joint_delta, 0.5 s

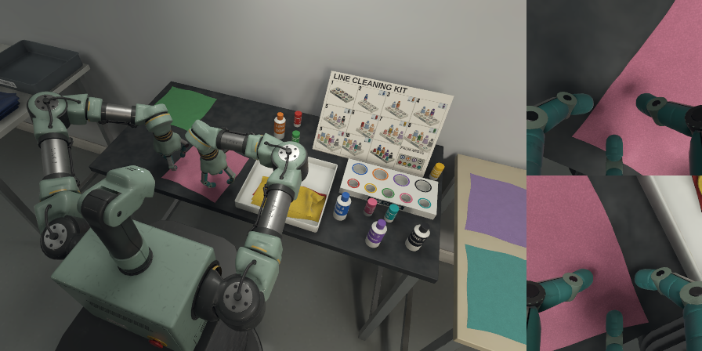R joints 99 3 -95 94 -126 108 27, 479 56 47, 17 -7 -98, -87 -48 -12, 47, tips 0 -32 147, 27 16 147, -27 16 147. L joints 117 44 -122 111 -112 84 8, 503 254 47, 18 6 -98, 84 -53 12, 48, tips 0 32 147, 27 -16 146, -27 -16 147. Torso joints 241. Base. Camera -173 -342 946, 61 22 -76, 35 -94 0

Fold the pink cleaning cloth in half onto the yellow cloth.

R485500491385539501434503t500499500i501501500m499501500 L465445499356566510345502t500501500i501499500m499499500 B500500500
